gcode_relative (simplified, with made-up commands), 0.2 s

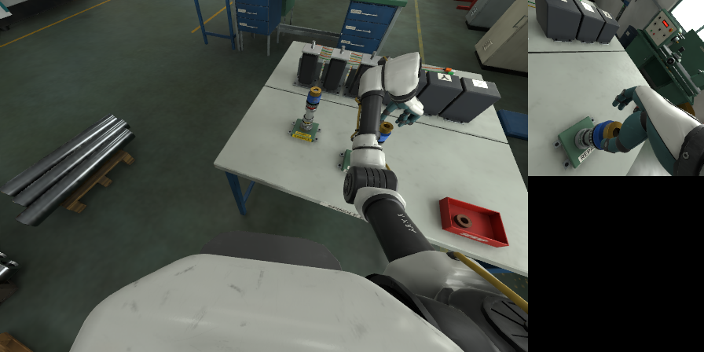R 590 -389 245, 0 0 -100, 25 -97 0, 67, tips 15 1 124, 24 83 125, 6 84 125, -10 40 66, -22 39 60. Base. Camera 58 6 693, 50 6 -86, 11 -99 0

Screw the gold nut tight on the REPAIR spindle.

G91 G1 X8.2 Y-10.7 Z-0.5 A-0.2 B0.2 C5.2 S56.3
M100 (thumb) 0.6 3.7 -0.3
